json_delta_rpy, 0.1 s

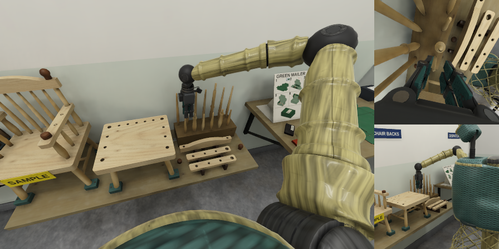R 721 -301 264, 0 0 -100, -99 17 0, 27. Base. Head -24 43. Camera 126 -34 779, 67 -29 -68, -40 -92 0

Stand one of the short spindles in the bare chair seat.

{"arm": {"position": {"x": 1.2, "y": -0.2, "z": -3.8}}}
